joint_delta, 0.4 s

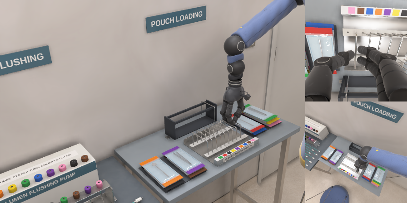R joints 98 54 -123 125 -64 -11 87, 562 -305 100, 0 2 -100, 32 95 2, 6, tips 0 -15 176, 15 13 178, -15 14 177. Torso joints 858. Base. Camera 21 936 859, 57 -69 -44, -79 -61 -6

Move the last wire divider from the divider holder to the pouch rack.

R528498504494487530499502t500500500i500502500m500501501 B500500500
